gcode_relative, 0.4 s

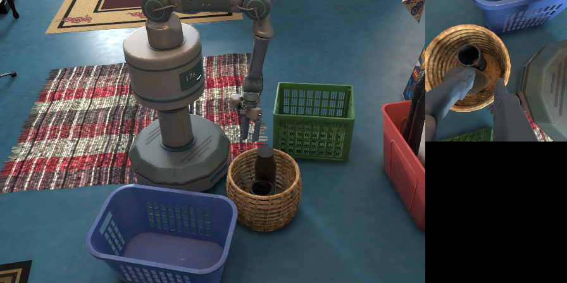R 401 52 367, 9 -37 -93, -99 5 -12, 42. Camera 1317 -1184 1694, -51 56 -66, 78 62 -8

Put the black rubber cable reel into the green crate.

G91 G1 X67.3 Y-28.9 Z-2.3 A3.8 B7.3 C15.4 S42.1
